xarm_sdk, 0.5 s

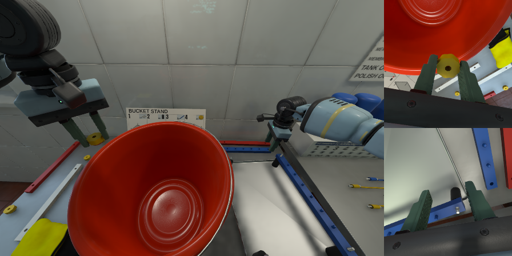R 599 -374 160, -1 0 -100, 99 -15 -1, 50. L 394 229 406, 0 0 -100, -60 80 0, 31. Base. Head 0 40. Camera 178 0 616, 77 0 -64, 0 -100 0
right.set_servo_cartesian([599.4, -373.9, 160.2, -179.4, 0.1, 81.1])
right.set_gripper_position(385)
left.set_servo_cartesian([394.4, 228.8, 406.2, -179.9, 0.2, -143.3])
left.set_gripper_position(238)
base.move(0.0, 0.0, 0.0)
head.move(0.1, 39.9)

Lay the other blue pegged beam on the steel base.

right.set_servo_cartesian([599.2, -373.7, 160.5, -179.5, 0.1, 81.1])
left.set_servo_cartesian([394.3, 229.2, 406.2, -179.8, 0.2, -143.3])
left.set_gripper_position(163)
base.move(49.9, -11.1, 8.1)
